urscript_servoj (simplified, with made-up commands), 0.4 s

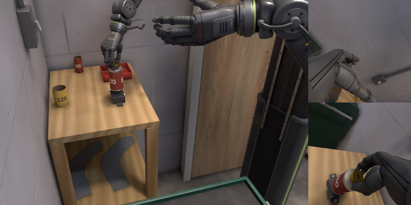R joints 77 87 -115 105 93 -18 -21, 413 -396 1017, 0 -1 -100, 86 51 -1, 23, tips 10 22 104, 20 58 105, 4 57 105, -8 34 52, -18 33 47. L joints 17 26 -12 135 48 -57 102, 478 57 1325, 17 -99 2, -95 -16 28, 81, tips 13 10 103, 18 -89 104, 3 -89 105, -11 -90 102, -24 -88 86. Torso joints 934. Base. Camera 811 508 1474, -45 -71 -54, -85 53 0
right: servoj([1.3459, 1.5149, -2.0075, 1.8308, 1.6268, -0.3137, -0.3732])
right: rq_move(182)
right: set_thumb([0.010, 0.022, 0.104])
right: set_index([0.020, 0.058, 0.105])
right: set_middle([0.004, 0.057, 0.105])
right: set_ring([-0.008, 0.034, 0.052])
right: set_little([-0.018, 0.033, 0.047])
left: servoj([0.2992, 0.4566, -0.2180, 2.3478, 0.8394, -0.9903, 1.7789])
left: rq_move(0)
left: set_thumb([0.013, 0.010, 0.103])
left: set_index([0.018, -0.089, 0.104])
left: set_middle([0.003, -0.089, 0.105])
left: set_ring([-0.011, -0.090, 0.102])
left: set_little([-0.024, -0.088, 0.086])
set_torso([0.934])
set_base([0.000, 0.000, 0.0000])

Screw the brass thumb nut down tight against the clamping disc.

right: servoj([1.2650, 1.5257, -1.9546, 1.9912, 0.5247, -0.4855, 1.0750])
right: rq_move(228)
right: set_thumb([0.018, 0.052, 0.092])
right: set_index([0.018, 0.041, 0.100])
right: set_middle([0.005, 0.042, 0.099])
right: set_ring([-0.008, 0.034, 0.049])
right: set_little([-0.018, 0.034, 0.044])
left: servoj([0.2991, 0.4561, -0.2187, 2.3486, 0.8379, -0.9909, 1.7796])
set_base([0.000, 0.000, -0.0004])
